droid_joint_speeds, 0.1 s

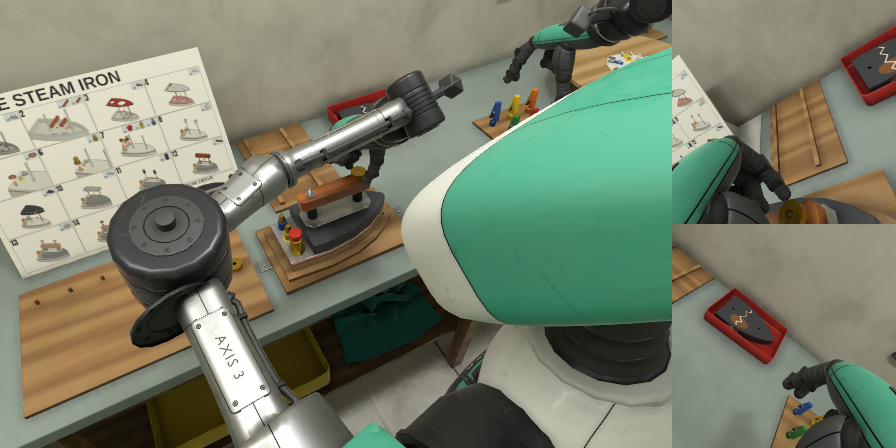R joints 99 112 -57 130 91 -80 32, 381 -420 242, 0 0 -100, 98 -20 1, 96, tips 15 -12 123, 24 106 124, 6 106 125, -10 40 66, -21 39 59. L joints 114 2 -91 92 61 -90 93, 501 -138 150, 5 0 -100, -100 -4 -5, 16, tips 15 -25 124, 15 -69 125, 6 -44 74, -10 -40 66, -21 -39 60. Torso joints 175. Base. Camera 73 240 655, 53 -41 -75, -63 -78 -2

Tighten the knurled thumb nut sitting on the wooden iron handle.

[0.00, 0.01, -0.01, -0.01, 0.00, 0.01, -0.01, 0.00, 0.000, 0.000, 0.000, 0.000, 0.000, 0.000, 0.000, 0.000, 0.000, 0.000, 0.000, 0.000, 0.000, 0.000, 0.000, 0.00, -0.01, 0.00, -0.01, 0.00, 0.00, 0.00, 1.00, 0.000, 0.026, 0.001, 0.000, -0.020, 0.001, 0.000, 0.000, 0.000, 0.000, 0.000, 0.000, 0.000, 0.000, 0.000, 0.000, 0.000, 0.000, 0.00]
